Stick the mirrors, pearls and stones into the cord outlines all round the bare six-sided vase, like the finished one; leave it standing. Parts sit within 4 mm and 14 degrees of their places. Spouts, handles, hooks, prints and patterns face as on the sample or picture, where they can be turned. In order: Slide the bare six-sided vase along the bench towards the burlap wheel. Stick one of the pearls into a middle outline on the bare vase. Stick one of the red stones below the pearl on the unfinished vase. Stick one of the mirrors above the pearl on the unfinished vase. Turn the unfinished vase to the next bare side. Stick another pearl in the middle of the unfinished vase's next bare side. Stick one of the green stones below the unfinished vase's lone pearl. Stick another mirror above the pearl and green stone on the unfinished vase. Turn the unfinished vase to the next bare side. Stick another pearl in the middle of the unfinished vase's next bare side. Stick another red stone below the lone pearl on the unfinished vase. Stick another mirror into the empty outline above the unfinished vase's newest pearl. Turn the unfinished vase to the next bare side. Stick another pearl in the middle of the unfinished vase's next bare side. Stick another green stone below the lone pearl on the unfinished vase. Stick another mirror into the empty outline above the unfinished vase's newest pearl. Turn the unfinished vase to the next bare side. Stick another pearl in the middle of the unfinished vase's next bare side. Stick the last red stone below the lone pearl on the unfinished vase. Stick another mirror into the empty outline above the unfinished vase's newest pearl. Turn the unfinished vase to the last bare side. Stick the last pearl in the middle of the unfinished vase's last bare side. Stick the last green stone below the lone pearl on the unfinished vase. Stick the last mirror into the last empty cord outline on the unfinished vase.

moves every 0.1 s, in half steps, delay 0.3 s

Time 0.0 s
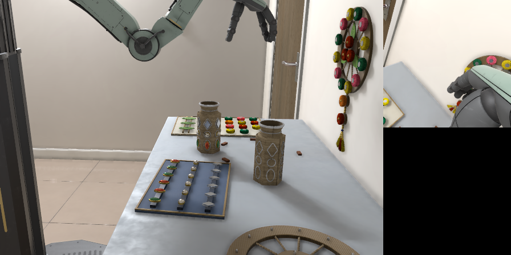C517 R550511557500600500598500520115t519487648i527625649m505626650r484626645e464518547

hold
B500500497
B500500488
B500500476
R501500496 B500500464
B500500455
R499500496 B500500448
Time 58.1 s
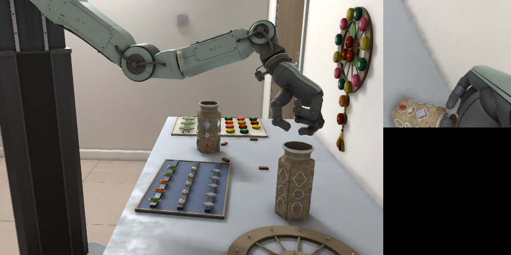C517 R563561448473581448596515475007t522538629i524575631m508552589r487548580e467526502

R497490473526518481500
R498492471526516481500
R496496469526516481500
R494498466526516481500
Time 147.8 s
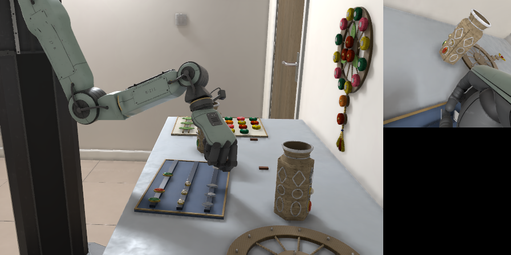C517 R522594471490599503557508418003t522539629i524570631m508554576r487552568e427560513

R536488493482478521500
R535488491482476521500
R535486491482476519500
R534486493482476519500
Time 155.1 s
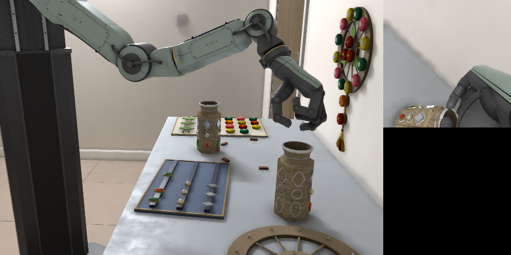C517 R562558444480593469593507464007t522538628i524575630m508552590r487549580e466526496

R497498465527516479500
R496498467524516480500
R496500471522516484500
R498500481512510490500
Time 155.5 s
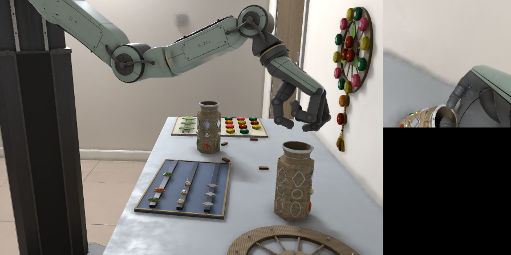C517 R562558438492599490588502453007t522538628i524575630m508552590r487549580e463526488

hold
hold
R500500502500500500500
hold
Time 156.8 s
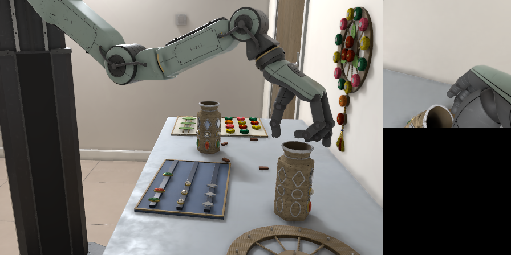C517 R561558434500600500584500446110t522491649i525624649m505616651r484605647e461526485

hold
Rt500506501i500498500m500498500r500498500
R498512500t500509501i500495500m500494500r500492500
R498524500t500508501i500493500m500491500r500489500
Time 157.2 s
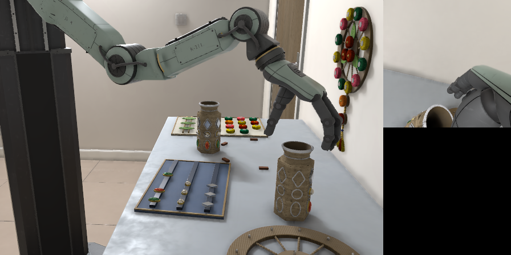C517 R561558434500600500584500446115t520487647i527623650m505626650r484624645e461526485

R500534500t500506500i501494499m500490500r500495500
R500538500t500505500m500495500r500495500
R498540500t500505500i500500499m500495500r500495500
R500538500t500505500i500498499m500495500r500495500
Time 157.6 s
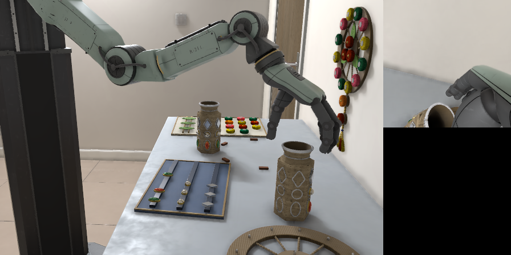C517 R561561434500600500584500446101t520496649i527614652m505618650r484615645e460527485

R500534500i500497500m500495500
R500528500t500504500i500498500m500499500
R498516500t500501500i500499500m500499500
Rm500499500
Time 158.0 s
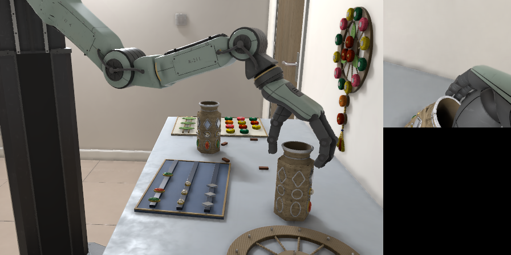C517 R561570434500600500584500446089t520502649i527610650m505611650r484610645e458529486

R500498500
Rt500502500i500498500m500498500r500498500
Rt500505500i500495500m500495500r500494500
Rt500509500i500492500m500492500r500491500
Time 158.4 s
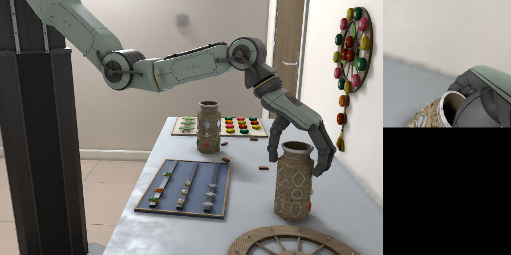C517 R561573434500600500584500446085t520504649i527609650m505609650r484610645e458530486

Rt500510500i500490500m500490500r500490500
Rt499504500i500495500m500495500r500495500
Rt499498500i499500500m500499500r500496500
Rt500504500i500497500r500497500
Rt501509500i500495500m500498500
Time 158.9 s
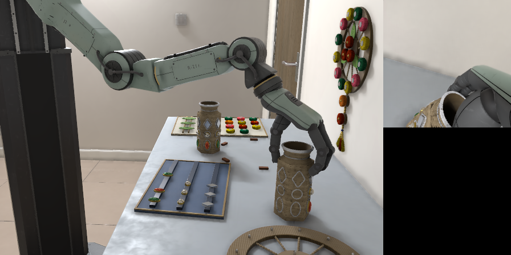C517 R561573434500600500584500446069t520512649i527600650m505600650r484599645e458530486

R498500502500504500500t500513499i500492499m500496499
R499496504500514500500
R500494508500528500500t500512499i500490499m500494499r500498500
R501494506500546500500i500491500
R502496502498558500500
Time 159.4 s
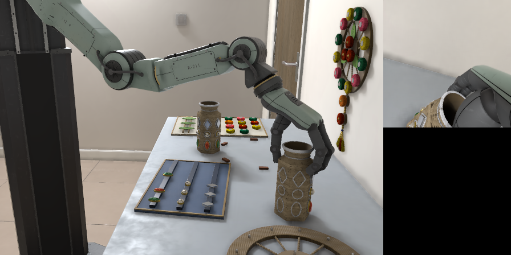C517 R561573434500600500583500444068t520514649i527600650m505601650r484596645e458530487

R502494500498564500500
R502494500498566500500
R502494498498560500500
R502494500498552500500
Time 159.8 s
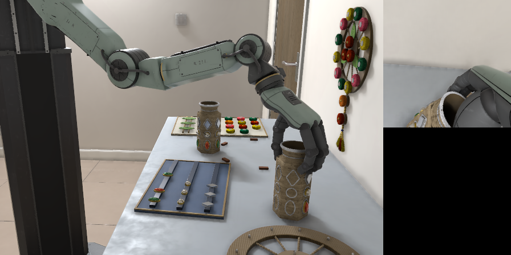C517 R561573435500600501557501418067t519513649i527599650m505600650r484594645e463527491

R500496500498548500500
R501496504500540500500
R501498506500534502500t503513499
R501500506498522502500
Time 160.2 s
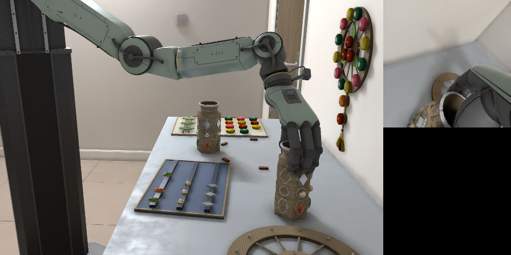C517 R561573435500600501517501401067t519513649i527599650m505600650r484594645e472516494

Rt502511500i499493500m500496500
Rt500504500i500497500m500498500
R498502500t499500500i500499500m500501500
Rt499499500i501500500r500501500
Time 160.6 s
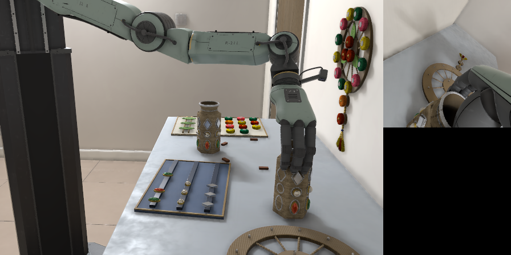C517 R561573436500600500496500400067t520513649i527599650m505600650r484594645e477505494

Rt499499500i500501500m500501500r500502500
Rt499499500m500501500
Rt499497500i500502500m500502500r500503500
Rt500494500i500505500m500506500r500507500
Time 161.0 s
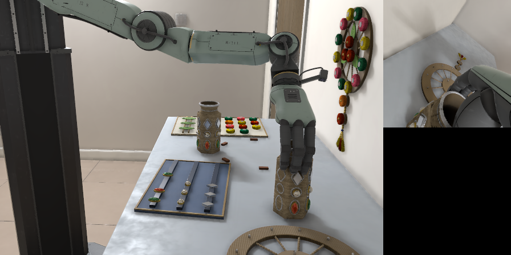C517 R561573436500600500496500400071t519511649i528601650m505602650r484595645e477505494

Rt500493500i500508500m500508500r500513500
Rt501495500i500505500m500505500
Rm500501500
hold
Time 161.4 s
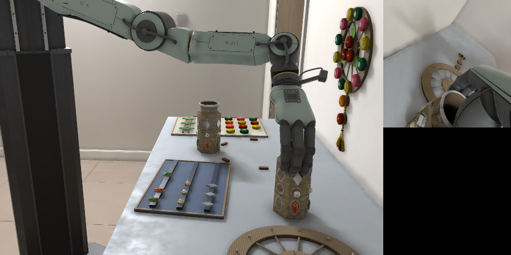C517 R561573436500600500496500400082t519506649i527607650m505608650r484603645e477505494

R500498500t500498500i500501500m500501500r500502500
R500486500t500495500i500505500m500505500r500505500
R500470500t500493500i500506500m500507500r500507500
R500452500i500505500
R500436500
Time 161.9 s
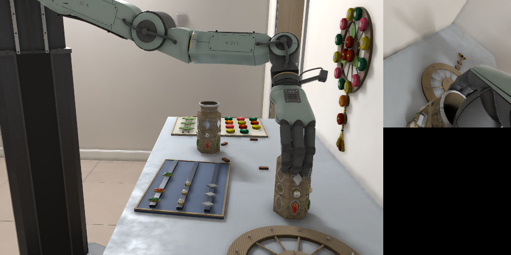C517 R561573436500600500496500400088t519503649i527610650m505610650r484610645e477506494

R498440500
R498456500
R500476500
hold
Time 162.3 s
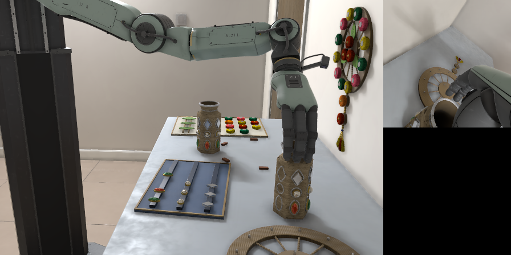C517 R561561436500600500496500400100t519496649i528616650m505616650r484616645e476507494

hold
hold
hold
hold
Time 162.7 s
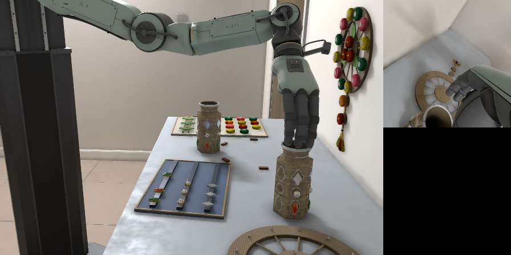C517 R561557436500600500496500400101t519496649i528616650m505616650r484616645e477506494

Rt500499500i498502500m500486498r500495500
Rt500495500i495505500m501462486r500471495
Rt500493499i493507499m502444460r501442472
Rt500493499i494506498m502458450r502442444
Ri497503499m502479459r502469447
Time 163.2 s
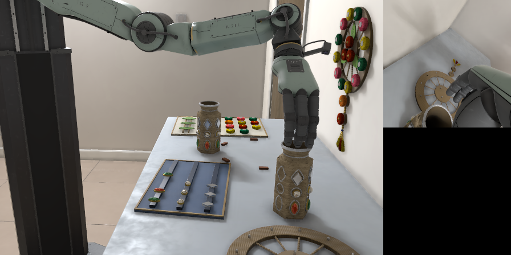C517 R561557436500600500496500400095t519494649i525619650m505597646r484605645e477506494

Rr502492467
Rm501498492
Rr500499495
hold
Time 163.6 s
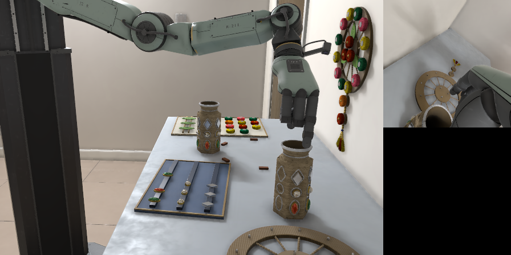C517 R561557436500600500496500400082t519488648i520625649m508553592r486549585e477506494

Rt500502501i500496501
R491500502500496500500t500508501i500492501
R480500506502488500500t501512501i500489501
R472500509502484498500t501511501i500490501
R465498511500480498500t501508500i500490500
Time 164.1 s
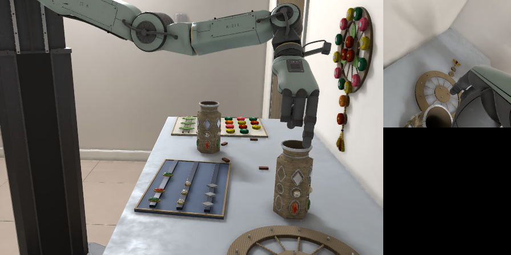C517 R561557436500600500496500400080t519488648i520622649m508553590r486548580e476508494

R460500515500476500500t500504499i500490500
R458500516500474500500t499503498i500489495
R454502517502470498500t499506500i500490490
R448506516502466498500t500508499i501491485
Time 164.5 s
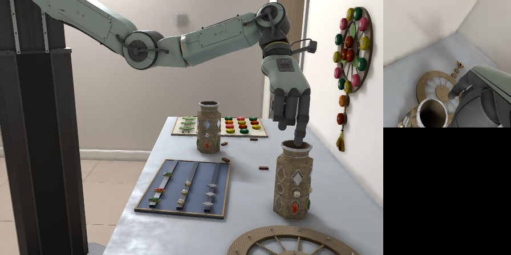C517 R555557439501600500510500401059t520502650i520607650m508553590r486548580e467524496

R444510515502466500500t500509495i502492485
R445512518502464500500t501510488i502491491
R449518518502464498500t502511483i502491497
R452524517502464498500t502510485i501490500
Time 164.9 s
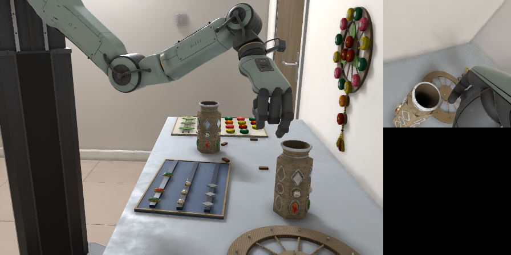C517 R544557442502600501534500406044t520509648i521593636m508553590r486548580e455539497

R452528515502464500500t501509492i501490500
R455532513502464500500t500509497i500495500
R456536514502464498500t500508499i500496500
R458540514502464498500i500498500
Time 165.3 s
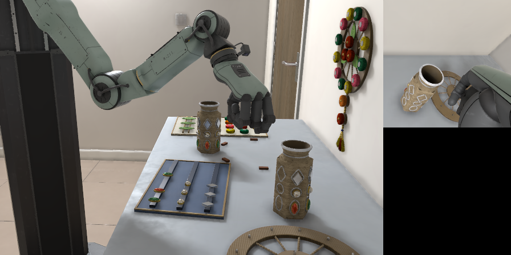C517 R533561446502600502558501419024t522524630i523580631m508553590r486548580e441549498

R460544515502466498500t500506500
R460546515502466498500t500502500
R461544513502464498500t500503500
R461544513502464498500t501500500i500499500
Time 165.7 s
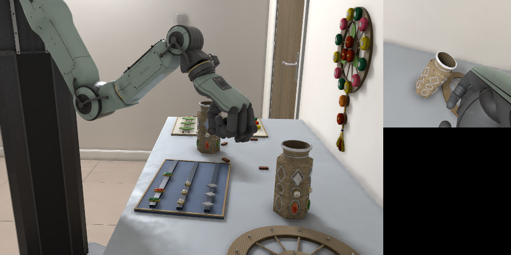C517 R523570450502600504579501438012t522533629i524575631m508553589r486548580e429557499

R461544513502466498500t501501499i501497499m500500499r500500499
R461546513502466500500t500501500i500499500m499500500r501500500
R463546513500464500500t500501500i500499500
R461546513500464498500t500502500i500501500m500500501
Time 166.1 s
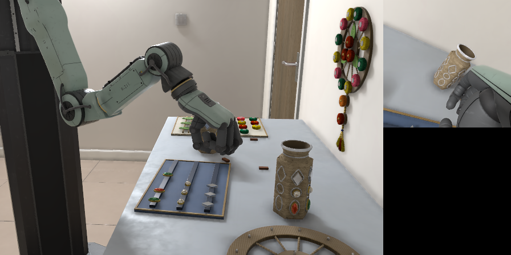C517 R515580453502600505592500462009t522536629i524575631m508553589r486548580e419561501

R461544513502466498500i500501500
R463542513502466498500r499500500
R467536510502470500500
R476528507502478500500
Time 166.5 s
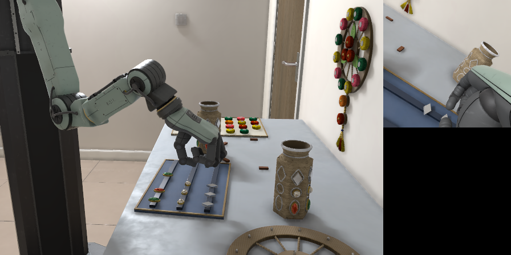C517 R505591456502600506600499491007t523538628i524574630m508553590r487548580e412564503

R489514506
hold
R500498500500500500500
hold
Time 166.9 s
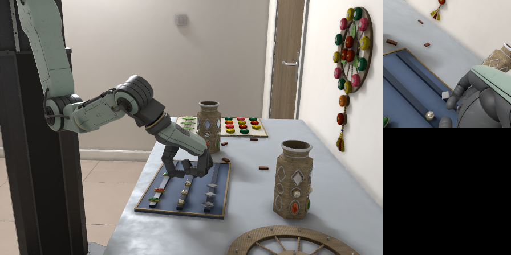C517 R500597458501600507600498508006t523538628i524574631m508553590r486548580e409564503

R500502502
R502506513
R504510523
R503518525
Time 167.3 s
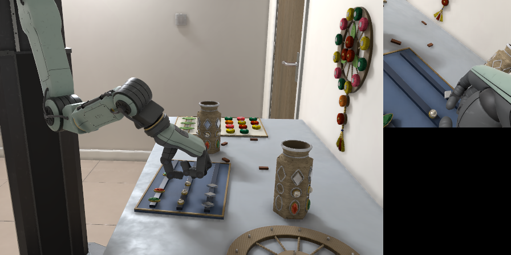C517 R500597458501600507600498508006t523538628i524574631m508553590r486548580e409564503

R502524519
R500522508
R500516502
hold
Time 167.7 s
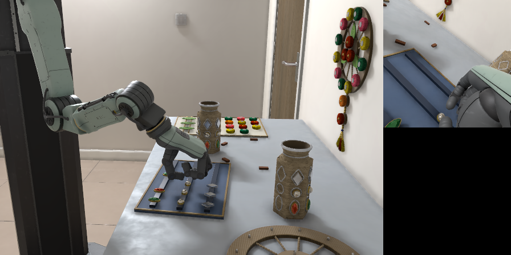C517 R500601463501600507600499508006t523538628i524574631m508553590r486548580e407565506

R500502502
Rt500499500
Rt499503500i500496500
Rt499504500i500495500
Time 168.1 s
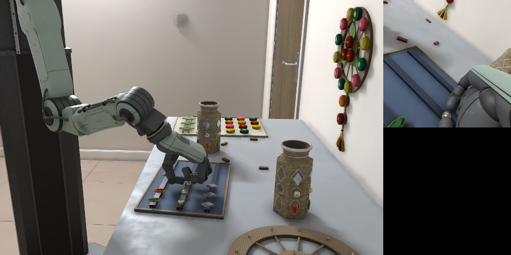C517 R500603463501600507600498508006t523538628i524574631m508553590r486548580e407566507

Rt500504500i501495500
Rt500503500i500495500
Rt500499500i500499500
Rt501501499i501497498m500500499r500501499
